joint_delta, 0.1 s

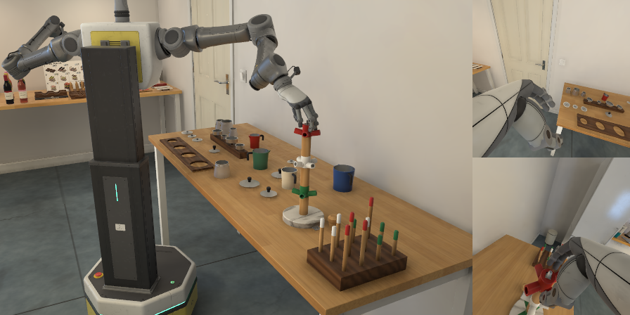R joints -31 99 -121 91 129 44 121, -376 -812 355, 11 -27 -96, -84 -53 5, 54, tips 13 14 134, 26 84 136, 7 84 135, -11 43 67. L joints 6 70 26 116 116 -85 20, 462 399 491, -27 -58 -77, -91 42 0, 56, tips 13 -15 134, 25 -87 135, 7 -87 136, -11 -44 71. Torso joints 901. Base. Camera -1811 -810 731, 93 16 -33, 16 -99 -1

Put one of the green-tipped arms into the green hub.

R500500500500500500500501t500501500i500502499m500502500r500500503 L500500500500500500500501t500501500i500500500m500500500r500500500 B500500500
